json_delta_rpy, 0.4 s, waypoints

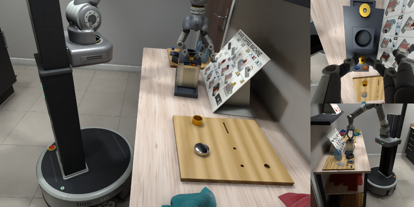R 460 -281 985, 4 -2 -100, 80 -60 4, 19, tips 0 -22 175, 30 94 176, 0 20 177, -30 95 176. Base. Camera -188 -994 1329, 46 69 -55, 86 -51 8

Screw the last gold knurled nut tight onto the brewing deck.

{"arm": {"position": {"x": -1.0, "y": -0.2, "z": 1.6}, "rotation": {"roll": 0.0, "pitch": 0.0, "yaw": -0.4}, "grip": 0.03, "thumb": {"thumb_x": 0.0, "thumb_y": 9.0, "thumb_z": -3.0}, "index": {"index_x": 0.0, "index_y": -1.0, "index_z": 0.2}, "middle": {"middle_x": 0.0, "middle_y": -14.0, "middle_z": -5.0}, "ring": {"ring_x": 0.0, "ring_y": -1.3, "ring_z": 0.7}}}
